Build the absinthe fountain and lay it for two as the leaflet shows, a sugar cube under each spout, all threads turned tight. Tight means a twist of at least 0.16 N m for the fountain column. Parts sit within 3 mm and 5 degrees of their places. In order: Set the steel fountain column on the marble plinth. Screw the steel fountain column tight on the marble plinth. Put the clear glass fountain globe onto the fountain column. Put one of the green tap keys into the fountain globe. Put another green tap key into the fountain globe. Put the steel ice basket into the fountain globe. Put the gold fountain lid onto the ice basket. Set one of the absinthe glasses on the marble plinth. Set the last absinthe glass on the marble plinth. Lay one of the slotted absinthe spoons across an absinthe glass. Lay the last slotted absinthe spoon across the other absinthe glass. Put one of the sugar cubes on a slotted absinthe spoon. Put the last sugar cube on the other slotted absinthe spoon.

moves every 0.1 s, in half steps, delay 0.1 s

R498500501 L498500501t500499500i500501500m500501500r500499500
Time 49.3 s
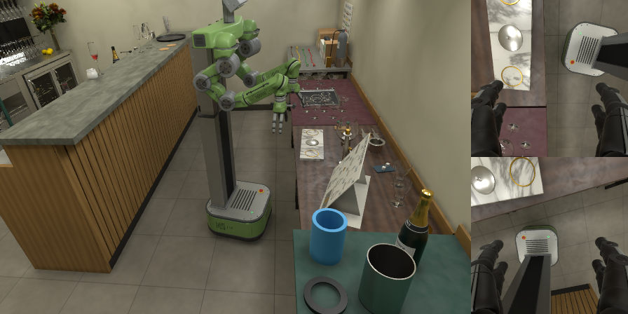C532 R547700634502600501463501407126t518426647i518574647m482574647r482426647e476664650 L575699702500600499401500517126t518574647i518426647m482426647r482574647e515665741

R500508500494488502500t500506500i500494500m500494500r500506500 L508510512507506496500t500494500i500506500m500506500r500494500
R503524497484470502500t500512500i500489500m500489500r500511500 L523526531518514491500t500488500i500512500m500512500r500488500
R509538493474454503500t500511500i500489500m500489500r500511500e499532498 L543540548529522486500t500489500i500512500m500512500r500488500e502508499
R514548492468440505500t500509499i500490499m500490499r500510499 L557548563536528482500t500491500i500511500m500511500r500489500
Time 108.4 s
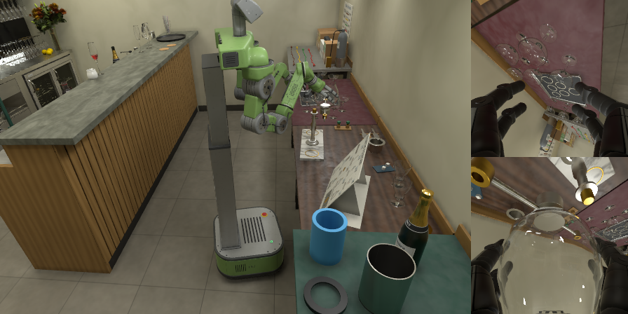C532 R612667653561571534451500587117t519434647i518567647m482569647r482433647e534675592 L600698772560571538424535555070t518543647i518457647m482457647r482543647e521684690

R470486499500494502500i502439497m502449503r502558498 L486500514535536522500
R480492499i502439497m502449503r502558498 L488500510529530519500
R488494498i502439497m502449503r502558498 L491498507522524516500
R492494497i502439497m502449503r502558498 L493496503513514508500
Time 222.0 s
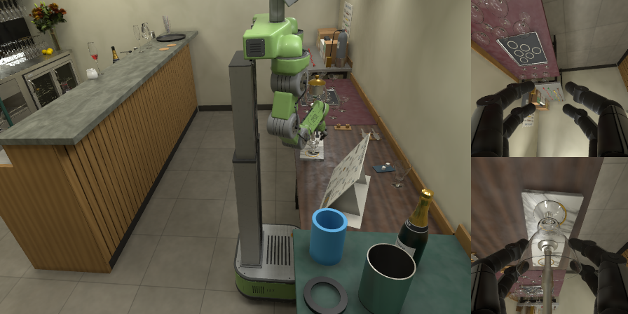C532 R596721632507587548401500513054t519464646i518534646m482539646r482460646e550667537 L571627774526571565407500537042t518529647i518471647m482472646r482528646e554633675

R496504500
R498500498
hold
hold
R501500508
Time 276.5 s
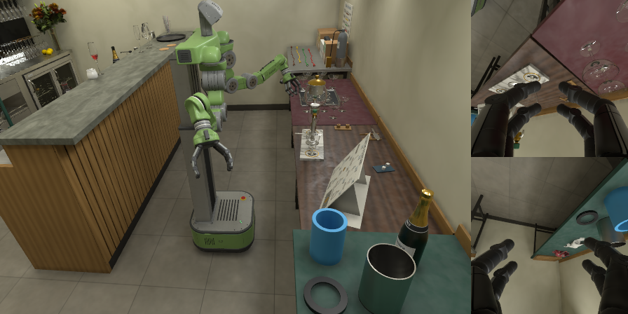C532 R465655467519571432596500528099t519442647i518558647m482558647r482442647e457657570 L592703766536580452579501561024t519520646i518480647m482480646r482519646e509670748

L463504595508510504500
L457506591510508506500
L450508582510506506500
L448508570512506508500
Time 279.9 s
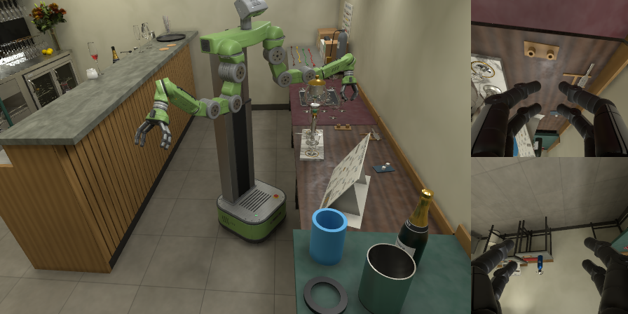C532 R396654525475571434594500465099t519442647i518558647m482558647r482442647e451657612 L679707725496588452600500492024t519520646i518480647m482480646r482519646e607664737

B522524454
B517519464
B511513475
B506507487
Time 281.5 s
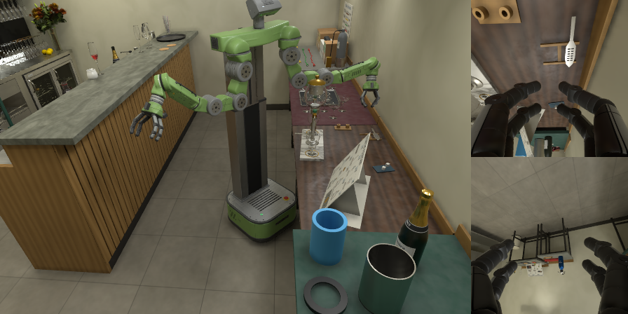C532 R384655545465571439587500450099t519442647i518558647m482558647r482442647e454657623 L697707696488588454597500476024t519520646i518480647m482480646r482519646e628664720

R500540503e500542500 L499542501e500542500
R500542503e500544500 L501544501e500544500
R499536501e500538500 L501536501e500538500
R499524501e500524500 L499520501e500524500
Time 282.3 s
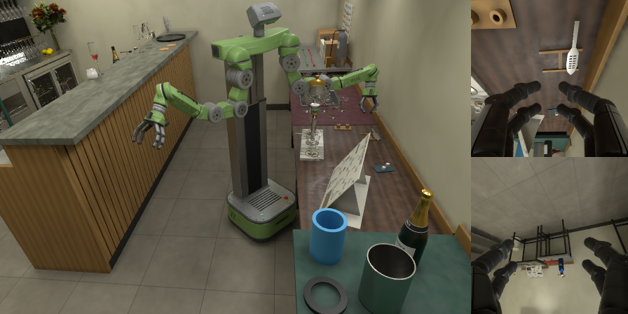C532 R384665545465571439587500450099t519442647i518558647m482558647r482442647e454668623 L697717696489588454597500476024t519520646i518480647m482480646r482519646e628674720

hold
L510510522497496500500
L523522543496490502500
L534536555496486502500
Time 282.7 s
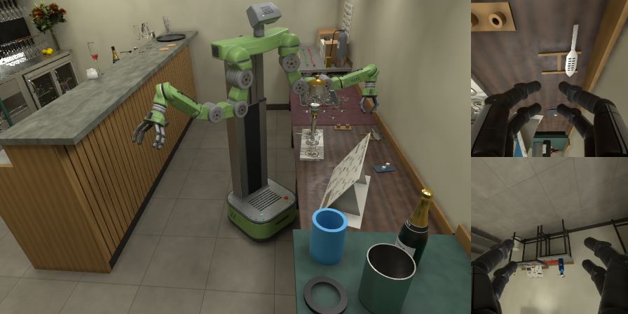C532 R384666545465571439587500450099t519442647i518558647m482558647r482442647e454668623 L698719699489587452598500478024t519520646i518480647m482480646r482519646e629675721

L541546553497484500500
L544560529501486499500
L542568495504492498500
L531564463508498497500
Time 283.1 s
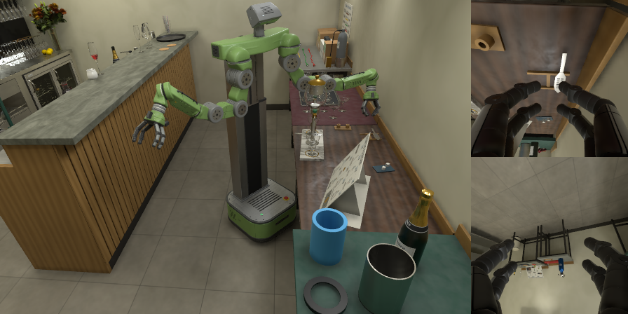C532 R384665546465571439587500450099t519442647i518558647m482558647r482442647e454668623 L707730706493587451599501487024t519520646i518480647m482480646r482519646e635677726

L520552442511502494500
L511538440510504495500
L505526450508504497500
L499514472
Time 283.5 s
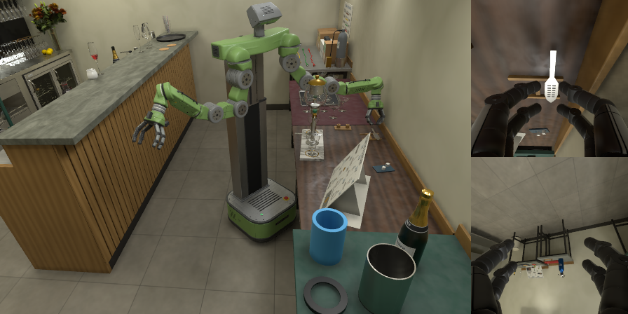C532 R385665545465571439587500450099t519442647i518558647m482558647r482442647e454668623 L712740695493590456599501485024t519520646i518480647m482480646r482519646e639678720

L498504490501502499500
hold
hold
L501522501500498500500
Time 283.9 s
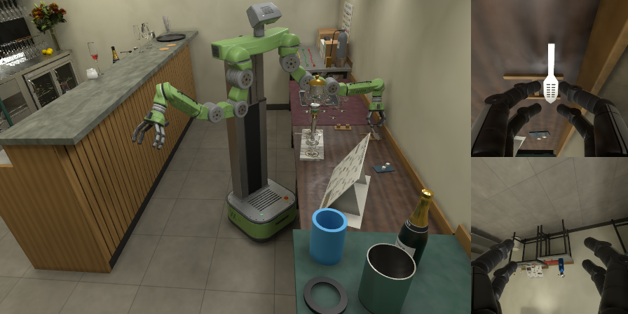C532 R384665545465571439587500450099t519442647i518558647m482558647r482442647e454668623 L712741693493590458599500484024t519520646i518480647m482480646r482519646e639679718

L504544501500496500500
L501552499
L500544497501498499500
L499526499
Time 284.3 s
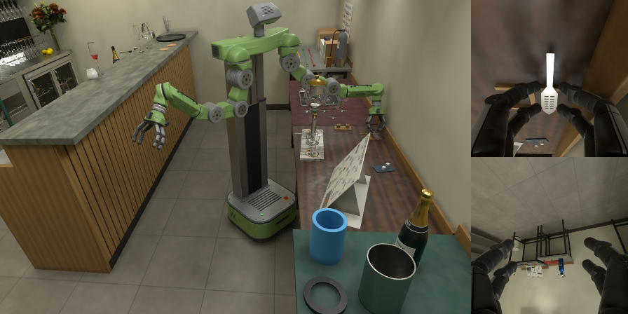C532 R384665545465571439587500450099t519442647i518558647m482558647r482442647e454668623 L712749693494590458599500486022t519518646i518480647m482480646r482519646e640679718

hold
L503510500
hold
hold
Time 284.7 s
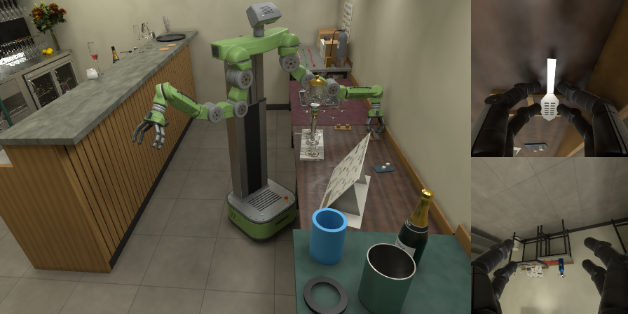C532 R384665545465571439587500450099t519442647i518558647m482558647r482442647e454668623 L712753692495591459599499487021t519517646i518480647m482480646r482519646e640681717

L503500500t499504500
L504502498497500503500
Lt500499500i500503500m500502500r500498500
L504502501t500497501i500505500m500504500r500496501
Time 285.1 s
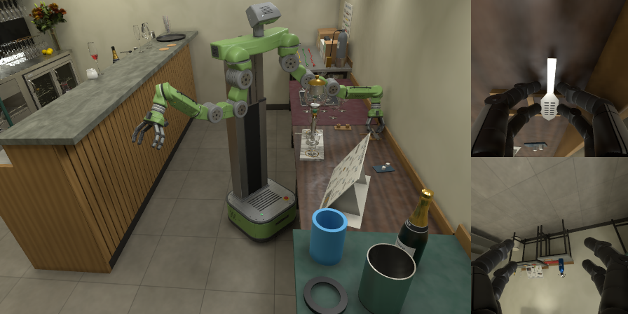C532 R384666545465571439587500450099t519442647i518558647m482558647r482442647e454668623 L712753692495591458599499487021t518517646i518480646m482480646r482519646e640680718

R504496501 Lm500504500
Lt500496500i500505500m500505500r500496500
Lt500495500i500505500m500505500r500494500
Lt500495500i500505500r500494500
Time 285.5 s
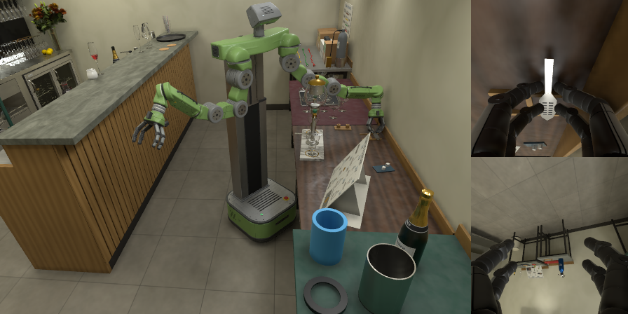C532 R384665545465571439587500450099t519442647i518558647m482558647r482442647e454668623 L713753692495590458599500487012t518512646i518484647m482485646r482515647e641679718

Lt500496500i500505500m500505500r500495500
Lt501500500i500501500m500505500r500494500
Lt500501500m500505500r500494500
Lm500505500r500495500
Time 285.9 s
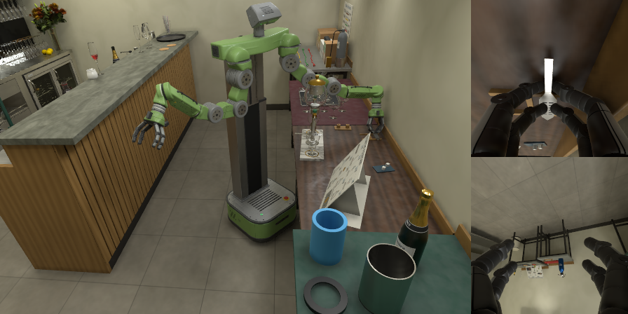C532 R384665545465571439587500450099t519442647i518558647m482558647r482442647e454668623 L713752692494590458599500487008t519510647i518486647m482491647r482508647e641679718

Lt500499499i500502499m500501499r500498499
Lt500490495i500515494m500513493r500486492
Lt500481490i500528486m500526484r500473483
Lt500475486i500535479m500533478r500466476
Lr500468477
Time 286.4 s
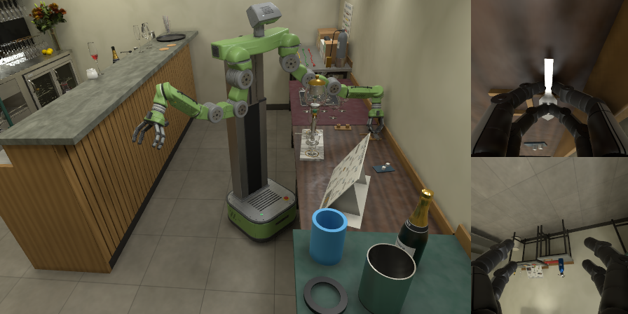C532 R384665545465571439587500450099t519442647i518558647m482558647r482442647e454668623 L713753692494590458599501487004t518508645i518488646m482494645r482504646e641679718

hold
Lt500477487r500468478
L499496501
L499494501t500480489i500531483m500529482r500471481
L500490500t500486493i500523489m500520489r500479488
L499486501t500491496i500516493m500514493r500486493
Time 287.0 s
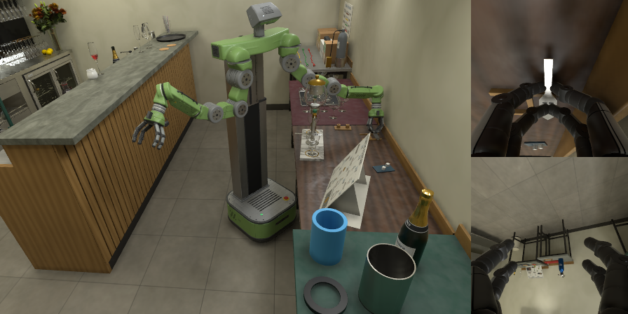C532 R384665545465571439587500450099t519442647i518558647m482558647r482442647e454668623 L713752692494590458599501487003t518507645i518488646m482494645r482504645e641679718

L499482501t500490496
L499480501r500485492
L499482501t500489495
L499486501
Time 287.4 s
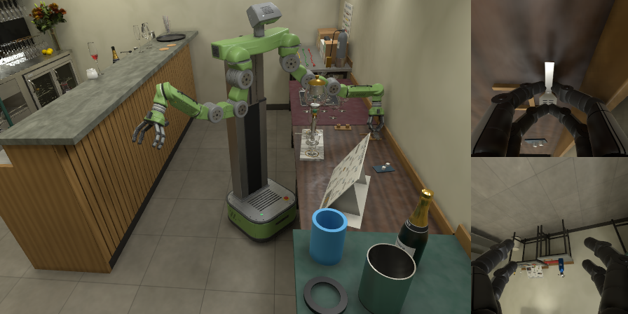C532 R384665545465571439587500450099t519442647i518558647m482558647r482442647e454668623 L713749692494590458599500487005t518509646i518488646m482494645r482504646e640679718

hold
hold
L499498501
hold
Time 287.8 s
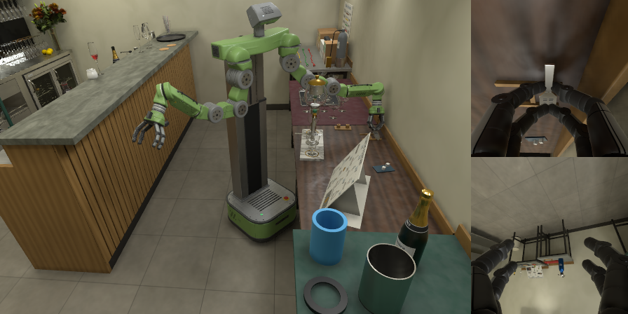C532 R384665545465571439587500450099t519442647i518558647m482558647r482442647e454668623 L713747692494590458599501487005t518509646i518488646m482494645r482504646e640679718

L499494504
L499480518
L500464538499500501500
L502458564
L500460584
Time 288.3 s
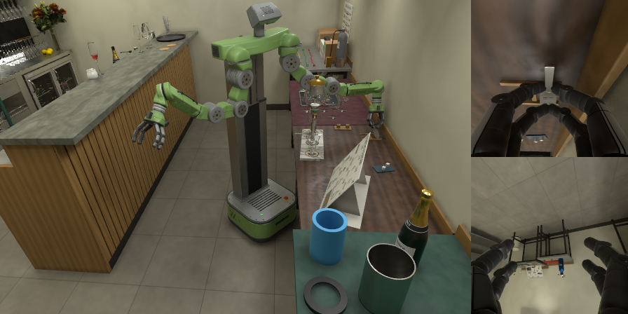C532 R384665545465571439587500450099t519442647i518558647m482558647r482442647e454668623 L713744696494590457599501487005t518509646i518488646m482494645r482504646e640678720

L499462596
L499466599
L499468602
L496472602499498501500
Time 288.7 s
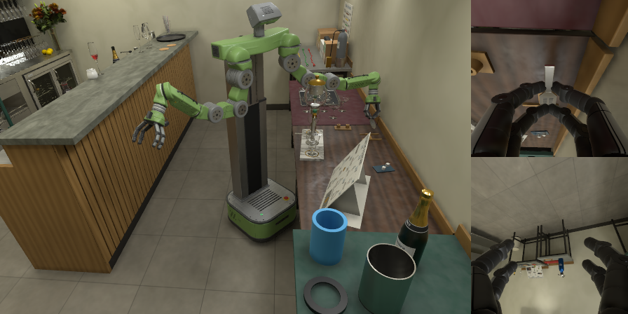C532 R384665545465571439587500450099t519442647i518558647m482558647r482442647e454668623 L713736715494590457599501487005t518509646i518488646m482494645r482504646e641673729

L491468602499494499500
L482466600499488499500
L468462595500482500500
L455458588499474501500
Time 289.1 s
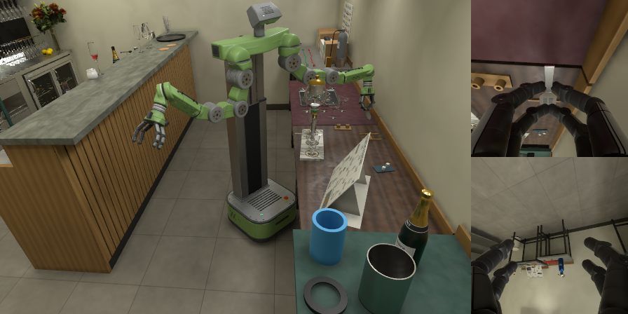C532 R385665545465571439587500450099t519442647i518558647m482558647r482442647e454668623 L711729737496590456600500492005t518509646i518488646m482494645r482504646e641669740

L441454576499466501500t500487494i499517493m500516492r500483491
L432452568499460501500t500485492i499521490m500520489r500480488
L423452557499456501500t500482491i499524488m500523487r500476486
L419450548499452501500t500480489i499528485m500526484r500473483
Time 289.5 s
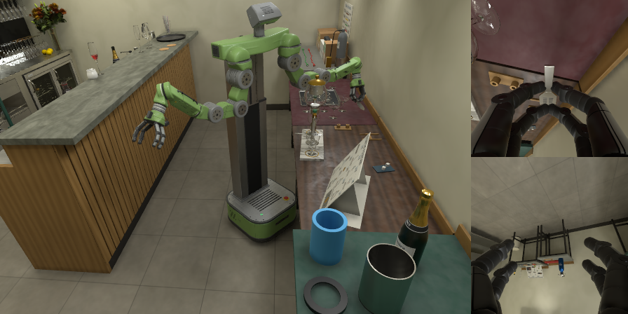C532 R385665546465571439587500450099t519442647i518558647m482558647r482442647e454668623 L700720754507589456599500516004t518508646i518488646m482494645r482504646e628671746

L417452538499452501500t500479487i499531482m500529481r500471480
L422456529499454501500t500477486i499534480m500532479r500468478
L433466520499460501500
L447474514497468500500i499534479
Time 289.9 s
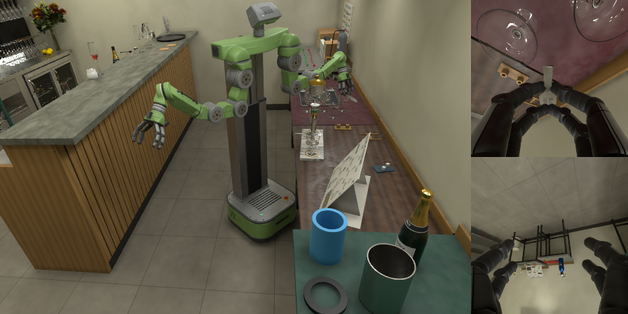C532 R384665546465571439587500450099t519442647i518558647m482558647r482442647e454668623 L683710763522589461587500549003t518507645i518488646m482494645r482504645e609673744

L472486507499482501500i499534479
L493496502
L501502501499500501500t500480488i499531482m500528482r500471481
Lt500486493i499523489m500520489r500479488
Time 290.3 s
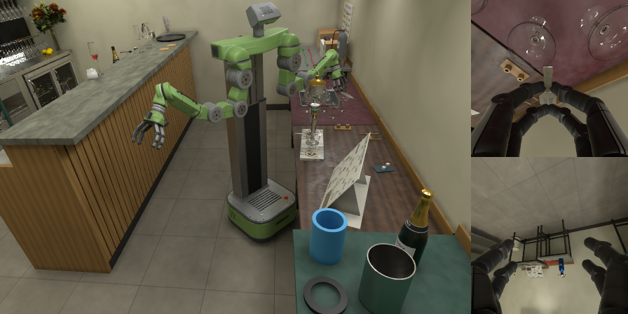C532 R384666545465571439587500450099t519442647i518558647m482558647r482442647e454668623 L676706765528589464578500562003t518507645i518488646m482494645r482504645e602673741

L500500500t500491496i499516494m500514494r500486493
Li499516493 B502496503
Lt500490495i499517493 B505490507
Li499517493m500515493r500485492 B508482512
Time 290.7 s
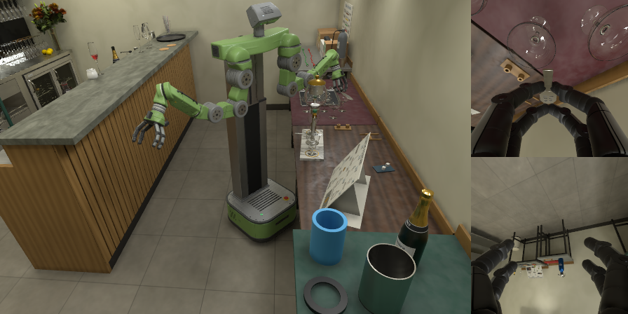C532 R385665545465571439587500450099t519442647i518558647m482558647r482442647e454668622 L676706766528589464578501562005t518508646i518487646m482494646r482504646e601673741

B512474516
B515467521
B518462525
B521456529
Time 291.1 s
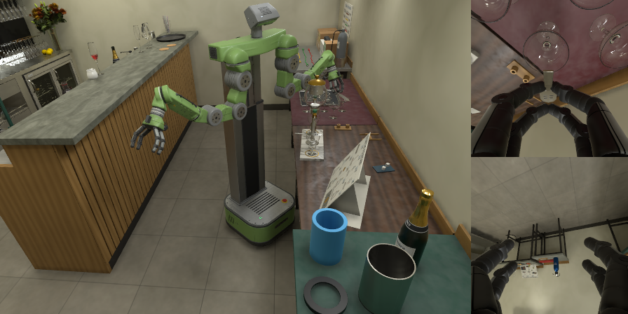C532 R387665529468571437589500454099t519442647i518558647m482558647r482442647e452668609 L667706763530589465575501566005t518508646i518488646m482494646r482504646e594673735

L501500499 B524450532
B526446535
B529443538
B530440540
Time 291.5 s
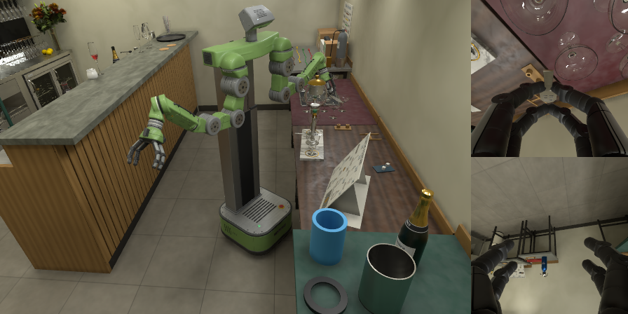C532 R394665496474571434593500463099t519442647i518558647m482558647r482442647e451668582 L651706755533589468569501572005t518508646i518488646m482494646r482504646e581673721

Li499516493 B531437542
Li499516493 B531436542
Li499516493 B532436542
Li499517493 B532436542
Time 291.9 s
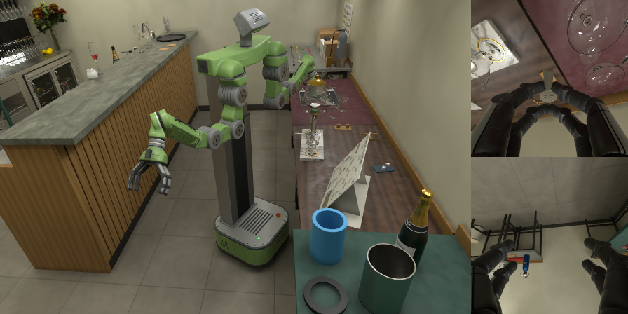C532 R408665455482571432597500475099t519442647i518558647m482558647r482442647e455668547 L631706743537589472559501580005t518508646i518488646m482494646r482504646e566673701

Li499517493 B532437542
Li499516493 B530439540
Li499516493 B528443538
Li499516493 B526447536
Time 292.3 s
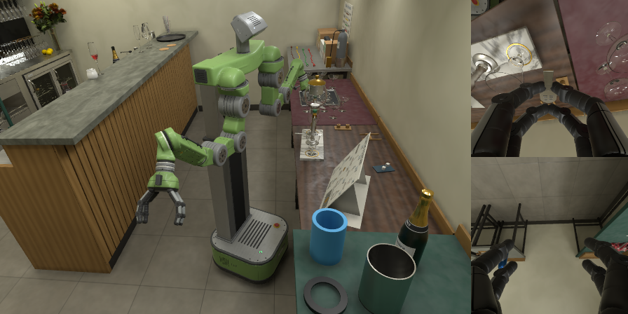C532 R427666415491571430599500487099t519442647i518558647m482558647r482442647e462668513 L613706729540589477549500587005t518508646i518488646m482494646r482504646e554673679

Li499516493 B524451533
Li499517493 B522455529
Li499517493 B519461525
Li499516493 B515468521
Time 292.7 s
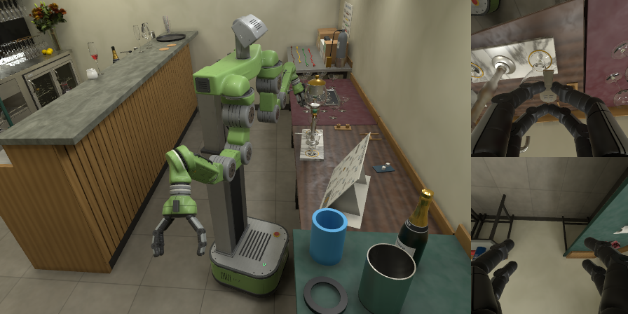C532 R446666385498571429600500497099t519442647i518558647m482558647r482442647e471668486 L600706716542589481540501592004t518508646i518488646m482494646r482504646e546673661

Li499516493 B511475517
Li498517493 B508482512
Li498517493 B505489507
Li498517493
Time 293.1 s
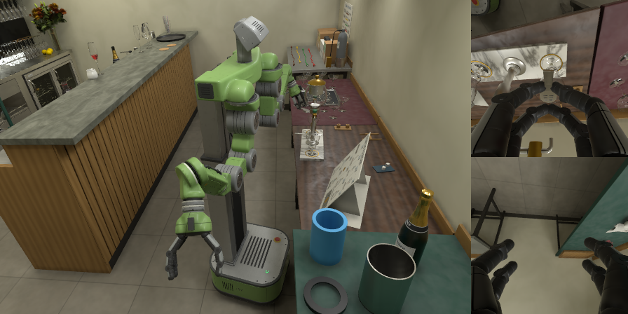C532 R457666370501571430600500502099t519442647i518558647m482558647r482442647e477668472 L593706709543589484535500594004t518508646i518488646m482494646r482504646e542673651

Li498517493
Li498516492
Li498516492
Li498516492
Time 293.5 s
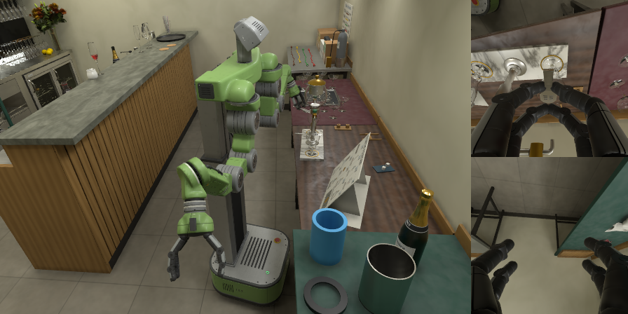C532 R458665369502571429600500503099t519442647i518558647m482558647r482442647e477668471 L593706709543589484535501594004t518508646i518488646m482494646r482504646e542673650

Li498516493
Li498516493
Li498516493
Li498516493
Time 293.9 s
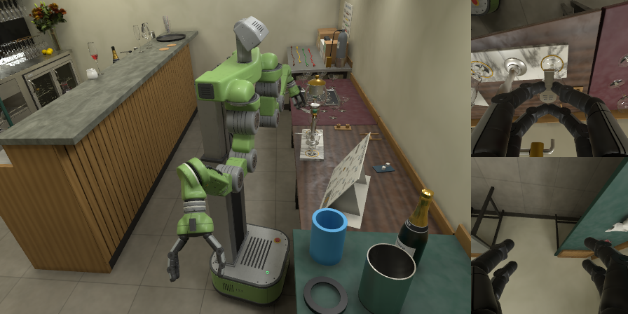C532 R458666369502571429600500503099t519442647i518558647m482558647r482442647e477668471 L593706709543589484535501594004t518508646i518488646m482494646r482504646e542673650

Li498516493
L501500504500496500500i498516493
L507502510499484498500i498516493
L512508511499476496500i498516493
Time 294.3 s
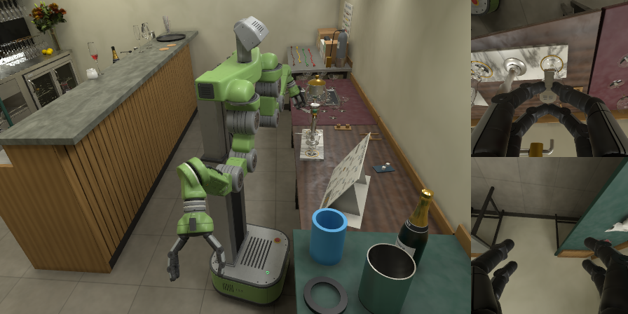C532 R458665369502571429600500503099t519442647i518558647m482558647r482442647e477668471 L593706709543589484534501594004t518508646i518488646m482494646r482504646e542673650

L512518499499482496500i498516493
L509522489501494496500i498516493
L505516490i498516493
L503508495i498516494
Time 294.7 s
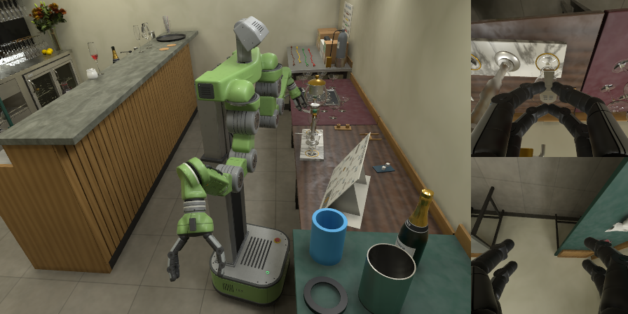C532 R458665369502571429600500503099t519442647i518558647m482558647r482442647e477668471 L595709709547588489523500597004t518508646i518488646m482494646r482504646e541677647

L501504498i498516494
Li498516493
Li498516493
Li498516493
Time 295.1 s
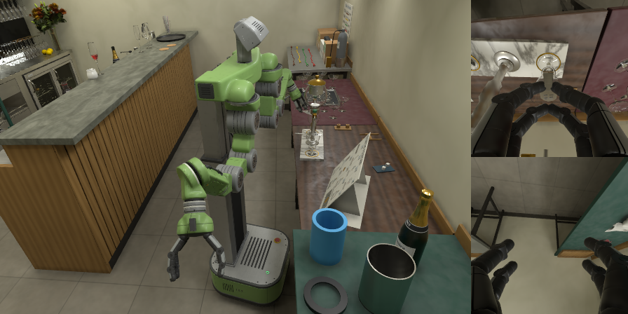C532 R458665369502571429600500503099t519442647i518558647m482558647r482442647e477668471 L596710708547587489523500597005t518508646i518488646m482494646r482504646e541678646

L502500499i498516493
L512502497i498516493
L521502494500496500500i498516493
L526502495i498516493
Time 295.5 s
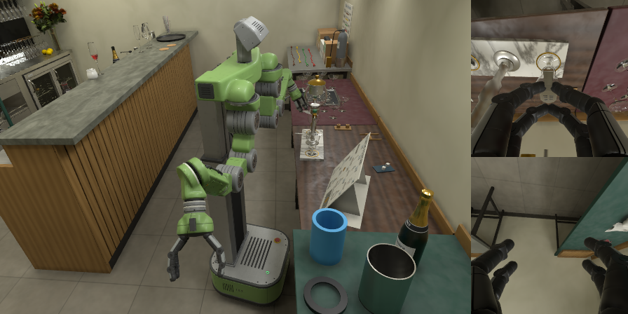C532 R458665369502571429600500503099t519442647i518558647m482558647r482442647e477668471 L597711708547587489523500597005t518508646i518488646m482494646r482504646e541678646

L522506496500496500500i498516493
L514514498i498516492
L504520499i498516492
L500520500i498516493
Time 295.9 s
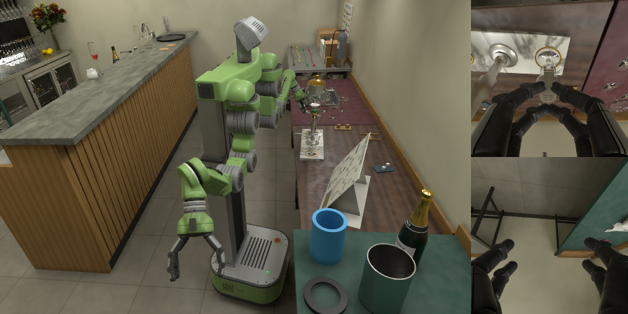C532 R458665369502571429600500503099t519442647i518558647m482558647r482442647e477668471 L601712707547588490520500598004t518508646i518488646m482494646r482504646e543679645

L498518501i498516493
L500514500i498516493
L500510500i498516493
L500508500i498516493
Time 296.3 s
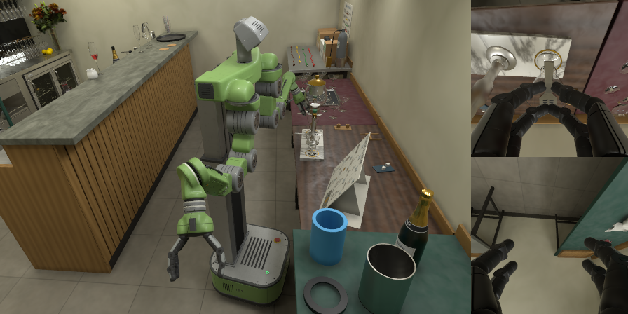C532 R458665369502571429600500503099t519442647i518558647m482558647r482442647e477668471 L601716707547587491520500598004t518508646i518488646m482494646r482504646e543681645

L499506502i498516493
L499504502i498516493
Li498516493
L500500500i498516493
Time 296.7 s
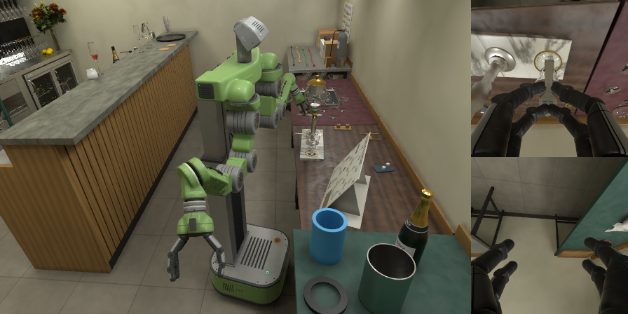C532 R458665369502571429600500503099t519442647i518558647m482558647r482442647e477668471 L601717707547588490520500598004t518508646i518488646m482494646r482504646e542682645

Lt500493497i498511496m500510495r500490495
Lt500498499i500503499m500502499r500498499
Lt500501500i500499500m500499500r500501500
Lt500501500i500499500m500499500r500501500
Lt500502500i500498500m500498500r500501500
Lt500502500i500498500m500498500r500502500
Lt500507500i500493500m500492500r500509500
Lt500508500i500493500m500490500r500512500
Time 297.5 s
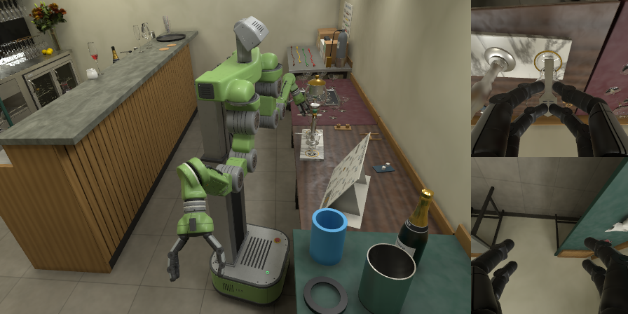C532 R458665369502571429600500503099t519442647i518558647m482558647r482442647e477668471 L601717707547588491520500598011t518512646i518484647m482490646r482507646e542682645

Li500495500r500511500
Li500499500
Li500501500
Lt500501500m500498500
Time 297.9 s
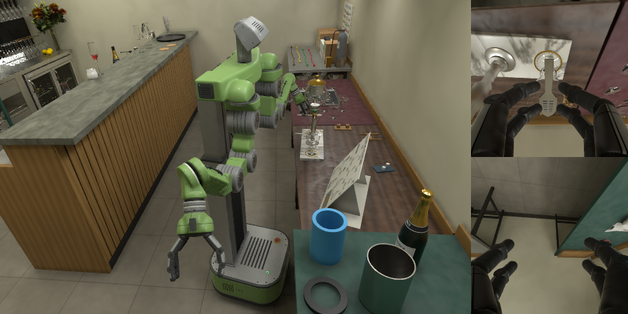C532 R458665369502571429600500503099t519442647i518558647m482558647r482442647e477668471 L601717707547588491520500598024t518519646i518479647m482481646r482519646e542682645

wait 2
L485478506
L473452514499500498500t500502500i500498500m500498500r500502500
L476426524498500494500
L488412531497500490500
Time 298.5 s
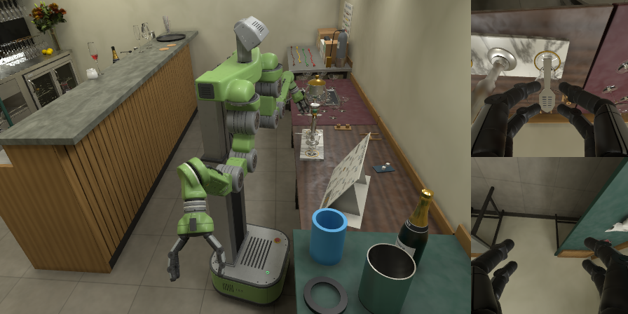C532 R458665369502571429600500503099t519442647i518558647m482558647r482442647e477668471 L598712708548587491520500598025t518520646i518480646m482479646r482520646e542680646

L502404535497502490500
L513402536497502490500
L523402535497500488500
L528402531497500488500
